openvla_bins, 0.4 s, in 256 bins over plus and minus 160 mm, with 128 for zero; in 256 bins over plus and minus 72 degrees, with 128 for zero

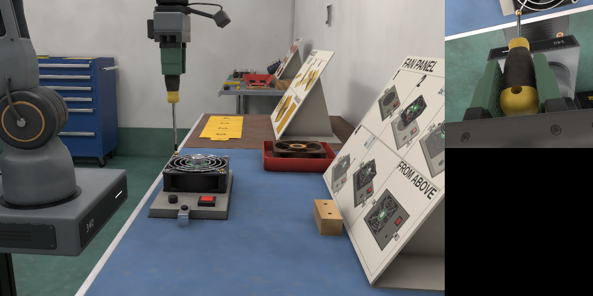R -97 -161 821, -1 97 25, -10 25 -96, 31. Base. Camera 288, 1 -97 -25

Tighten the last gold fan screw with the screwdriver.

128 128 128 128 65 112 59 128 128 128
